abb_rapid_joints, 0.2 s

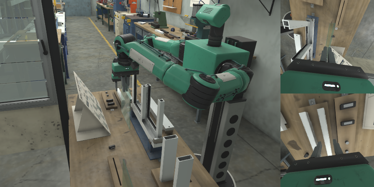R joints 89 75 -105 110 -96 75 -54, 500 -435 890, 0 0 -100, 100 1 0, 40. L joints 101 33 -80 94 101 -104 -27, 593 140 1162, 0 -2 -100, 100 1 0, 4. Torso joints 641. Base. Camera 800 1012 1577, -27 -86 -44, -96 29 2
T_ROB_R: MoveAbsJ [89.4,74.6,-104.9,110.2,-95.7,75.2,-54.0], vmax, fine, tool0;
T_ROB_R: g_MoveTo 39.6;
T_ROB_L: MoveAbsJ [101.5,33.5,-80.4,93.9,101.4,-103.6,-26.5], vmax, fine, tool0;
T_ROB_L: g_MoveTo 3.8;
Set_torso [641.3];
Set_base [0.0,0.0,0.0];

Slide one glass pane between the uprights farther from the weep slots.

T_ROB_R: MoveAbsJ [89.1,74.5,-105.1,110.1,-95.9,74.8,-54.0], vmax, fine, tool0;
T_ROB_L: MoveAbsJ [106.7,29.9,-82.4,94.2,106.8,-102.2,-21.9], vmax, fine, tool0;
T_ROB_L: g_MoveTo 0.0;
Set_torso [644.1];
Set_base [0.1,-0.1,0.0];
